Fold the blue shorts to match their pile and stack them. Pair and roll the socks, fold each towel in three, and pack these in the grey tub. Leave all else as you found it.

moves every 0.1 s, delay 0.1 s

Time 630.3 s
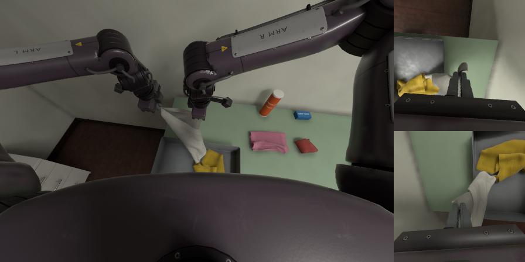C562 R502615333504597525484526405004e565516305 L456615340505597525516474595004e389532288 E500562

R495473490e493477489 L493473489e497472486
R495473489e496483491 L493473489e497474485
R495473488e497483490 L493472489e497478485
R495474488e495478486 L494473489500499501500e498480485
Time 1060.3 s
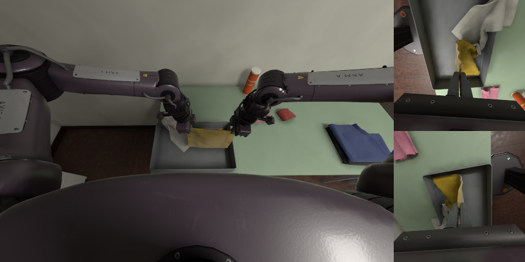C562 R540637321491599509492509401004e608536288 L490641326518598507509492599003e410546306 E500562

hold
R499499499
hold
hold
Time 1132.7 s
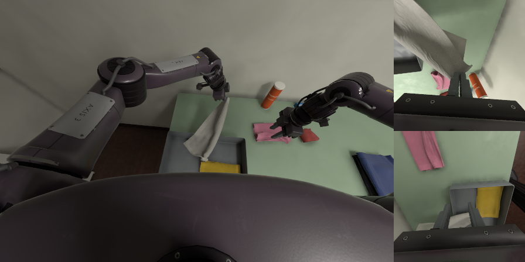C562 R585635319486599508488506401036e627548250 L536640375540589521512473595002e454556311 E500562

L499502495500500499500
L500505492499500499500
L501507489499500499500
L502509486499500498500
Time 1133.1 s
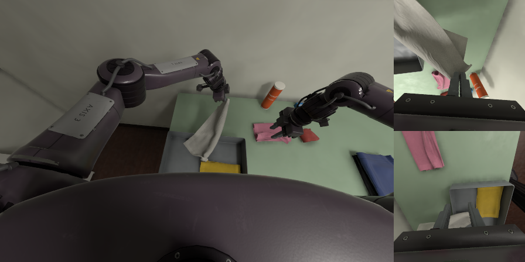C562 R585635319486599508488506401036e628548250 L537641373541589520512473596002e453557311 E500562

L502510484498500498500
L501510485498500498500
L501510486
L502510485498500499500
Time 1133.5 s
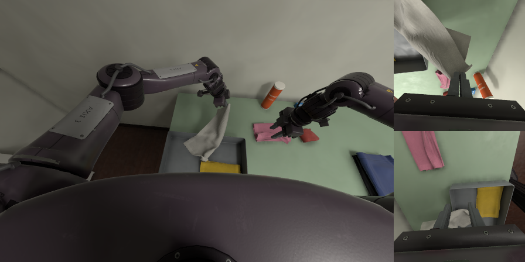C562 R585635319486599508488506401036e628548250 L538646367543588518511475596002e450561311 E500562

L502510485498500499500
L502510485498500498500
L502510485
L502509486499501498500
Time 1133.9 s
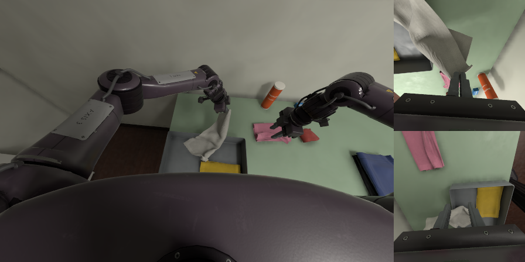C562 R585635319486599508488506401036e627548250 L540651361545588515511478597002e449564311 E500562

L501507488
L500505491499500499500
L500502495
hold
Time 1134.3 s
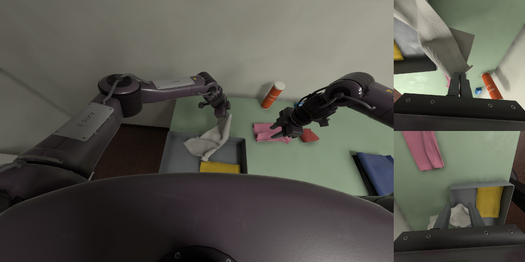C562 R585635319486599508488506401036e628548250 L541654357546588514511479597002e448566310 E500562

hold
hold
hold
hold
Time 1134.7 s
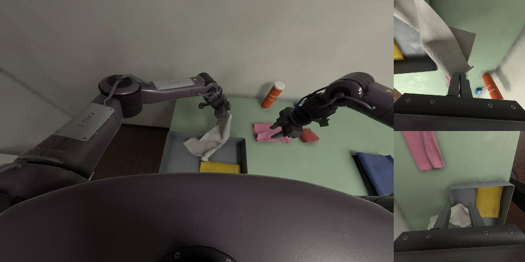C562 R585635319486599508488506401036e627548250 L541654357546588514511479597002e448566310 E500562

hold
hold
hold
hold
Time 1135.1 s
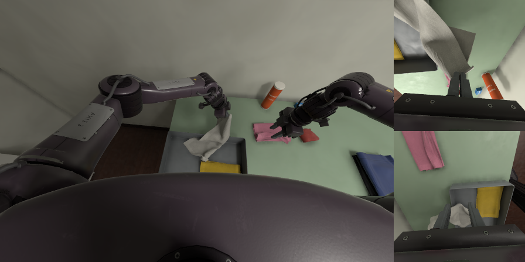C562 R585635319486599508488506401036e628548250 L541654357546588514511479597002e448566310 E500562

hold
hold
hold
hold
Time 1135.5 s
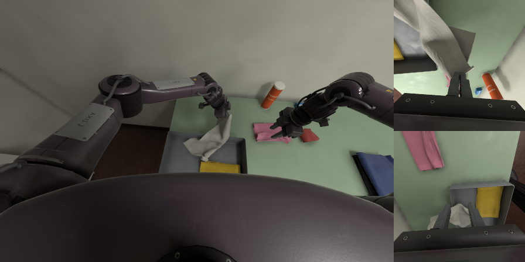C562 R585635319486599508488506401036e628548250 L541654357546588514511479597002e448566310 E500562

hold
hold
hold
L498499499
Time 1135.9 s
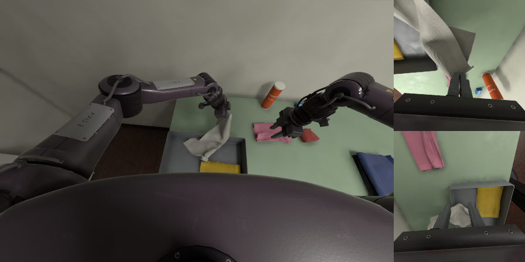C562 R585635319486599508488506401036e628548250 L541654357546588514511479597002e448566310 E500562

L495502499500500501500
L492505500500500502500
L489509500500499503500
L486511501500499503500
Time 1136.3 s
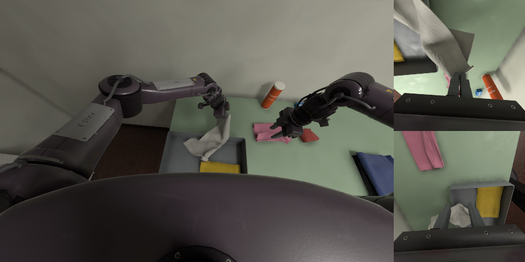C562 R585635319486599508488506401036e628548250 L539656358545588514512479597002e448567310 E500562

L485511501500500503500
L484510502500500503500
L484509502500499503500
L483508502e497500501
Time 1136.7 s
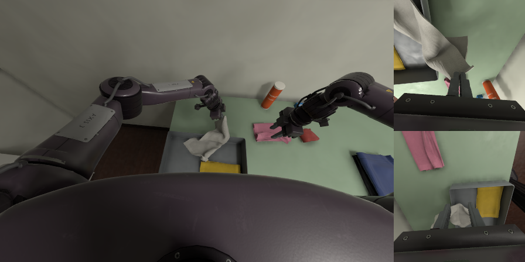C562 R585635319486599508488506401036e628548250 L533661359540591514512480597002e447568310 E500562

L483507502501499502500
L483506502
L482505502500500502500
L481505502
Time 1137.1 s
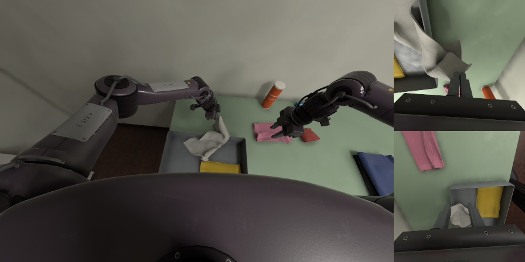C562 R585634319486599508488506401036e628548249 L526664360538591515512479597002e443567310 E500562

L482504503500499501500
L482505502500499501500
L481505502500500502500
L481505502
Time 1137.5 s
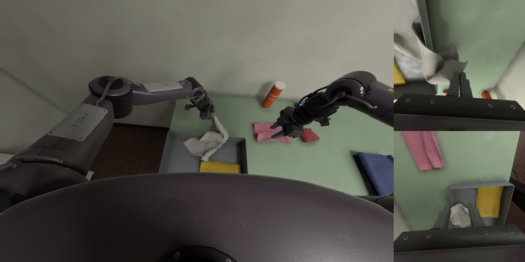C562 R585634319486599508488506401036e628548249 L518666362535592515512480597002e440567310 E500562

L482504503500499501500
L483505502500499501500
L483506502501500501500
L483507503501500501500
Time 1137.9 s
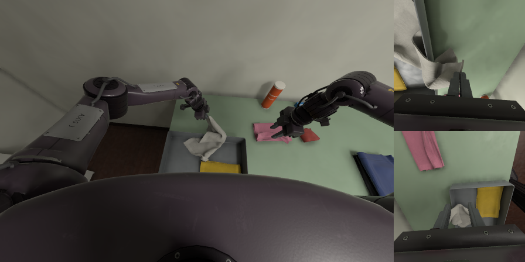C562 R585634319486599508488506401036e628548249 L511669364534593515512480597002e436568310 E500562

L484507503501499502500
L484508503
L485509502501500501500
L485509502501500501500
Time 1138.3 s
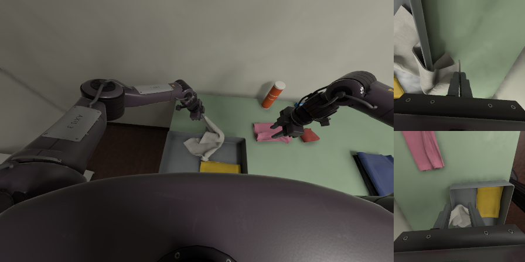C562 R585634319486599508488506401036e628548249 L504673365531594516512479597002e434570309 E500562

L485510502501499502500
L485511502e503503499
L486511502501500501500
L487511503502500501500
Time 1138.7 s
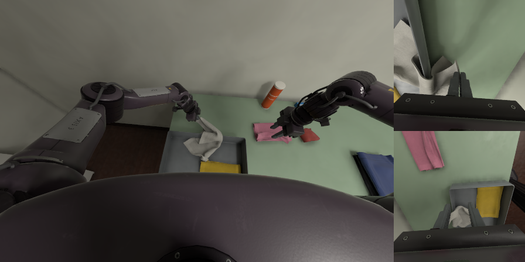C562 R585634319486599508488506401036e628548249 L498678367529594518512478597002e433571309 E500562

L486512502502499502500
L486512502
L489510501
L493506500501500501500
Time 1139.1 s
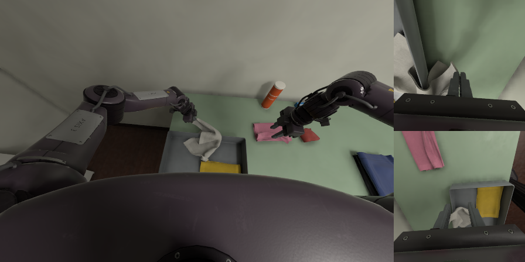C562 R585634319486599508488506401036e628548249 L493684368527594519512477597002e433574308 E500562

L497502500
L499500499
hold
L499499498
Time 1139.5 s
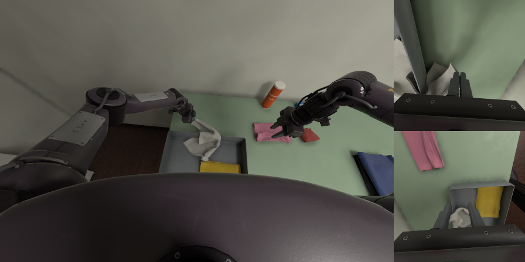C562 R585634319486599508488506401036e628548249 L492685369526594520512476596002e434574308 E500562

hold
L499498499
L500492499
L502485498
L504478498500500499500
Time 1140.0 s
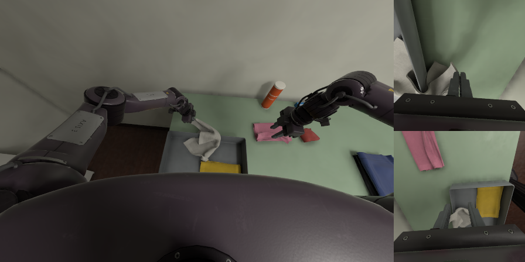C562 R585634319486599508488506401036e628548249 L492682369526594520512476596002e432572308 E500562

L505473499
L507472499
L508473499499499499500
R499499499 L510474500e504485504
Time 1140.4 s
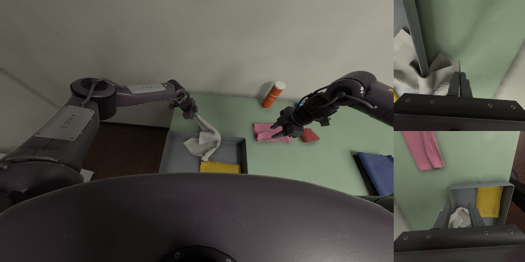C562 R585634319486599508488506401036e628548249 L496670369527594520512476596002e429566310 E500562

L511474500500500499500
L512475499500501499500
L512477499500500498500
L513478500
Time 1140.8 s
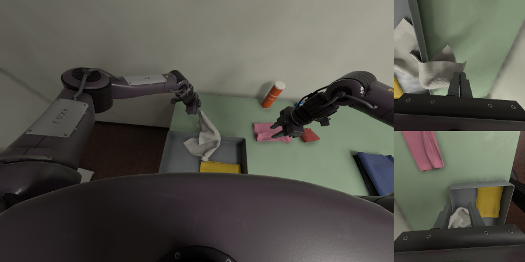C562 R585634319486599508488506401036e628548249 L501660369529594520512476596002e430561311 E500562

L512479500500500499500
L514480500500500498500
L515481500500500498500
L517482500500501498500
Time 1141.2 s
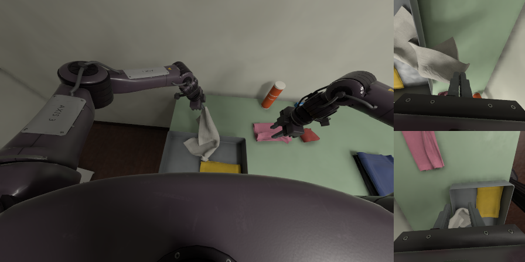C562 R585634319486599508488506401036e628548249 L508651370531593520511476596002e432557312 E500562

L518482501501501498500
L519483502501500498500
L521483501501500497500
L523484501501500497500
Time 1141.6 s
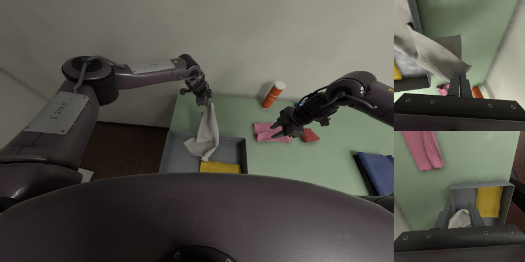C562 R585634319486599508488506401036e628548249 L517644371534592520511475596002e437555312 E500562

L524485502501501497500
L525486502501501496500
L524487502501501496500e521496501
Re499497503 L519490501
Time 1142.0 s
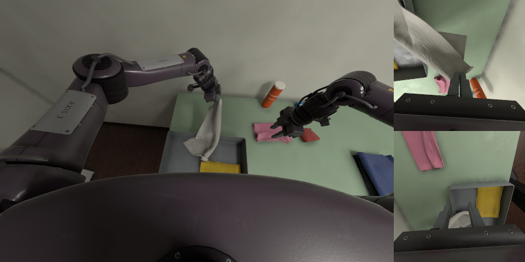C562 R585634319486599508488506401036e628548249 L528638372539590520512473596002e444553313 E500562

L513492501501500498500
L506496499
hold
hold
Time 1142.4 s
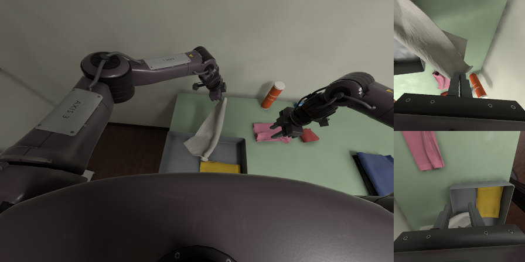C562 R585635319486599508488506401036e627548250 L532637373541589521511472595002e447553313 E500562

hold
hold
hold
hold
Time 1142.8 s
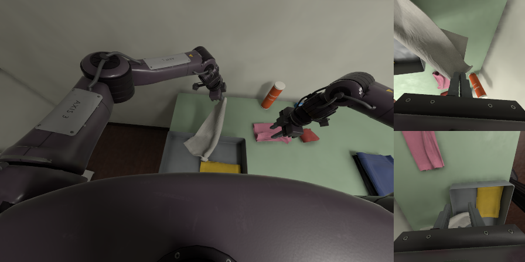C562 R585635319486599508488506401036e628548250 L532637373541589521511472595002e447553313 E500562

L498499498
L496499498 B501499500
L494499498 B502497499
L493499497 B503496498
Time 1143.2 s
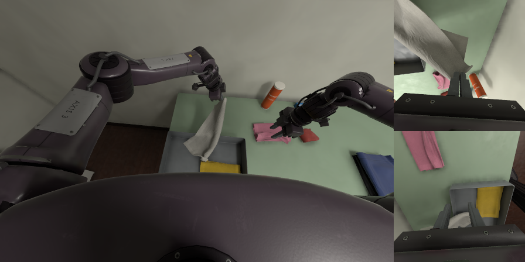C562 R585635319486599508488506401036e628548250 L531637373541589521511472595002e446553313 E500562

L493499496 B503495498
L492499496500499500500 B503494498
L489499495 B504493498
L488499494 B504493497
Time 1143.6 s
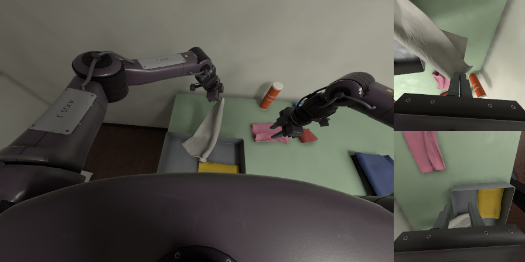C562 R585635319486599508488506401036e628548250 L528637371540589521510472596002e441553313 E500562

L486499494500499500500 B505492497
L485499494 B505491497
L484499493 B506490496
L484500493500499500500 B506489496
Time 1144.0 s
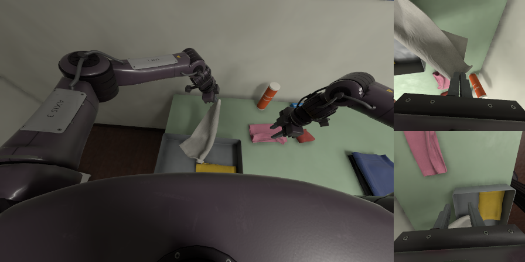C562 R585635319486599508488506401036e628548250 L522637369540589521510473596002e435553313 E500562

L483499493 B507488496
L482499492500499500500 B507488496
L481499492 B508488495
L480499491500498500500 B508487495
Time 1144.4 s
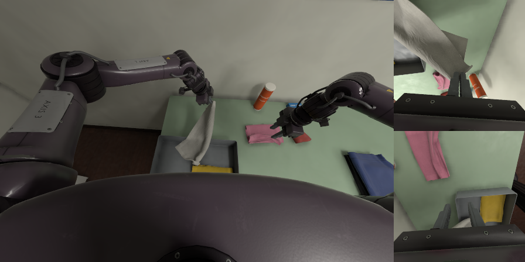C562 R585635319486599508488506401036e628548250 L514637366540589522509472596002e426553311 E500562

L479499491 B508486495
L480500491 B508486495
L480499490500499499500 B508486494
L479499490 B508486494
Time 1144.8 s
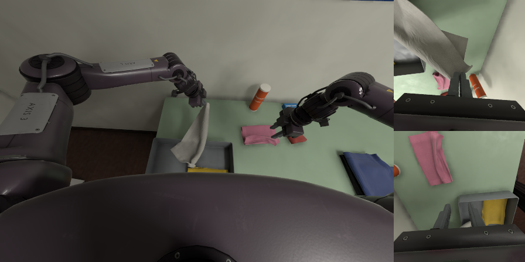C562 R585635319486599508488506401036e628548250 L506637363539589523506472596002e417553309 E500562

L478499490500499500500 B509486495
L478500490500498500500 B509486495
L478500491 B508485495
L479499491 B508485494
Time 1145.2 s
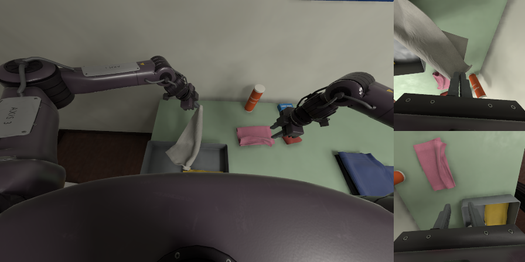C562 R585635319486599508488506401036e628548250 L497638359539589524504472596002e408553305 E500562

L480499490500499500500e486497493 B508486494
L481499490e487496493 B508486495
L480499490500499500500 B508487495
L480499491500498500500 B508487495
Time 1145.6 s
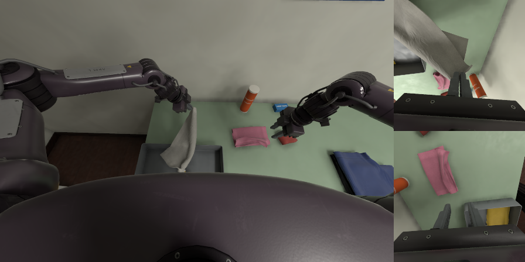C562 R585634319486599508488506401036e628548250 L488637355539589524503472596002e400551301 E500562

L481500491 B508488495
L482499491 B507488496
L484499491500499500500 B507488496
L485499492 B506489496
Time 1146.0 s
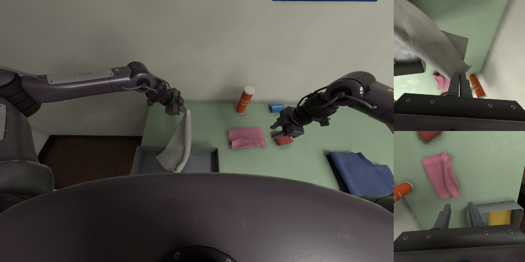C562 R585634319486599508488506401036e628548249 L481637352538589525502473596002e394551296 E500562

L486499492500499500500 B506490496
L486499492 B505491496
L486499493 B505491497
L488500494500499499500 B505492497
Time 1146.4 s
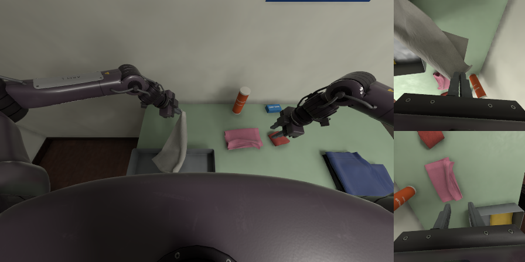C562 R585634319486599508488506401036e628548250 L475637349538589525501473596002e389551292 E500562

L490500495 B504493498
L492500496 B503495498
L493499496 B503496498
L493499496500499500500 B503496498
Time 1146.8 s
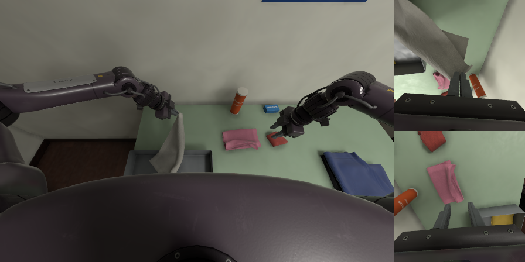C562 R585634319486599508488506401036e628548250 L472637348538589525500473596002e386551289 E500562

L495499497
L497499498 B501498500
hold
hold
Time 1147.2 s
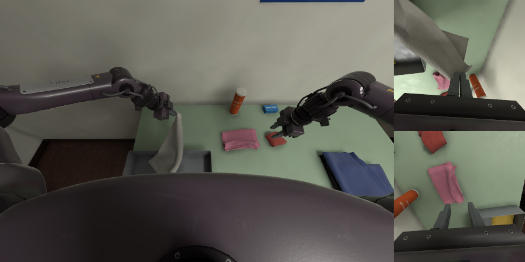C562 R585634319486599508488506401036e628548250 L471637347538589525499473596002e386551289 E500562

hold
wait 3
R499500499
R499503499e499503503 Le501502501
R499507499e499508503 L499498499e500505500
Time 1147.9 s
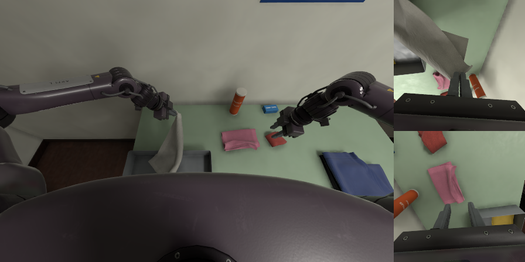C562 R585634319486599508488506401036e628548250 L471637347538589525500473596002e386551289 E500562

R500510499e500512503 Le500507500
R500513498e500515503 Le500509500
R499515498e500517503 Le500511500
R499517499e499518503 Le500511500
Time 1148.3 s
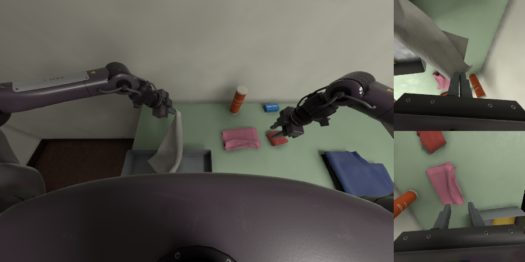C562 R585635319486599508488506401036e628549250 L471631347538589525499473596002e385549288 E500562

R499517500e499518503 Le500511500
R499517499e499518503 Le500511500
R499517498e500518503 Le500511500
R500514498e500516502 L499500499e500511500
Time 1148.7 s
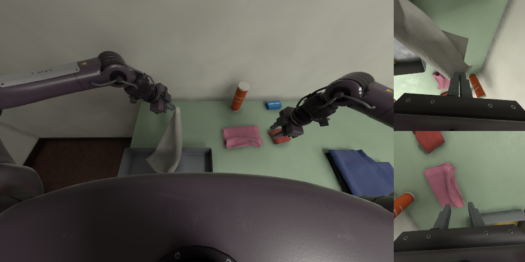C562 R585635319486599508488506401036e628549250 L471623347538589525499473596002e384546287 E500562

R500510499e500512503 Le501509500
R499507499e499508503 Le501505501
Re500505504
hold
